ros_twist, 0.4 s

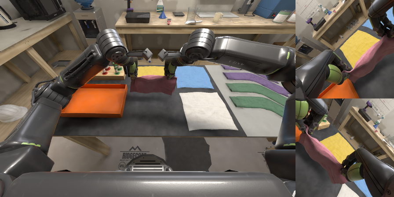R 489 -105 169, 0 1 -100, 97 26 0, 0, tips 17 42 122, 22 55 125, 4 53 125, -12 49 122, -28 76 109. L 495 69 170, 2 -1 -100, -98 18 -2, 0, tips 15 -35 124, 24 -45 124, 4 -45 125, -12 -47 122, -27 -49 109. Base. Head 0 52. Camera 98 -1 494, 61 0 -79, 0 -100 0

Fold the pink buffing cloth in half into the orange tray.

right_twist: {linear: {x: 0.049, y: 0.097, z: 0.013}, angular: {x: -0.01, y: -0.01, z: 0.13}}
right_gripper: {position: 0.000}
right_thumb: {thumb_x: 0.000, thumb_y: 0.000, thumb_z: 0.000}
right_index: {index_x: 0.000, index_y: 0.000, index_z: 0.000}
right_middle: {middle_x: 0.000, middle_y: 0.000, middle_z: 0.000}
right_ring: {ring_x: 0.000, ring_y: 0.000, ring_z: 0.000}
right_little: {little_x: 0.000, little_y: -0.008, little_z: 0.000}
left_twist: {linear: {x: 0.048, y: 0.097, z: 0.014}, angular: {x: 0.00, y: 0.00, z: 0.00}}
left_gripper: {position: 0.000}
left_thumb: {thumb_x: 0.000, thumb_y: 0.000, thumb_z: 0.000}
left_index: {index_x: 0.000, index_y: 0.000, index_z: 0.000}
left_middle: {middle_x: 0.000, middle_y: 0.000, middle_z: 0.000}
left_ring: {ring_x: 0.000, ring_y: 0.000, ring_z: 0.000}
left_little: {little_x: 0.000, little_y: 0.000, little_z: 0.000}
cmd_vel: {linear: {x: 0.000, y: 0.000}, angular: {z: 0.000}}
head: {pan: 0.00, tilt: 0.00}
